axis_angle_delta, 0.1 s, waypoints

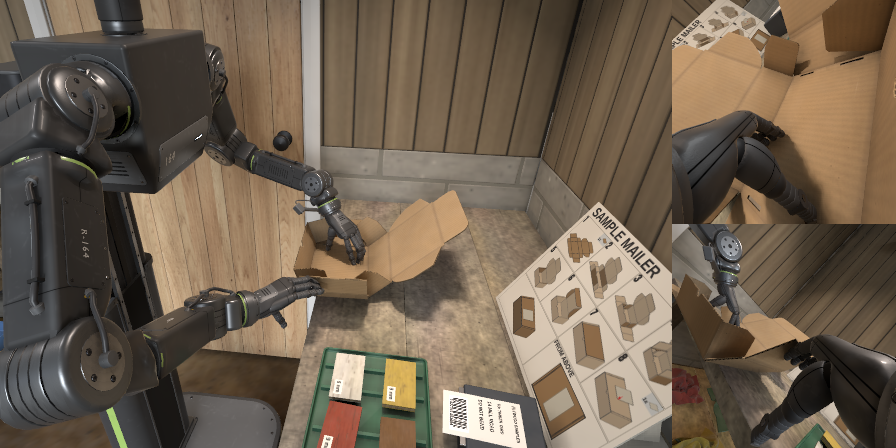R 324 -37 887, 49 43 -76, 56 51 65, 81, tips 13 -10 103, 17 87 104, 3 90 105, -11 90 102, -24 88 86. L 384 245 832, 3 -1 -100, -80 60 -3, 81, tips 12 11 103, 17 -86 105, 3 -90 104, -10 -90 102, -23 -87 86. Base. Camera 465 -686 1440, -9 87 -48, 99 11 2

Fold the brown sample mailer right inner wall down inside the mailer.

right position: 1.1 4.2 3.3; rotation: -0.39 0.44 0.81 9.2; thumb: 0.0 0.0 0.1; index: 0.0 0.3 -0.1; middle: 0.0 0.0 0.0; ring: 0.0 0.0 0.0; little: 0.0 0.1 0.0
left position: -0.1 0.1 -0.9; rotation: 0.11 0.99 0.10 1.2; thumb: 0.1 -0.3 0.1; index: 0.0 -0.2 -0.1; middle: 0.0 0.0 0.1; ring: 0.0 -0.1 0.0; little: 0.0 -0.1 0.0
base: 0.0 0.0 0.0
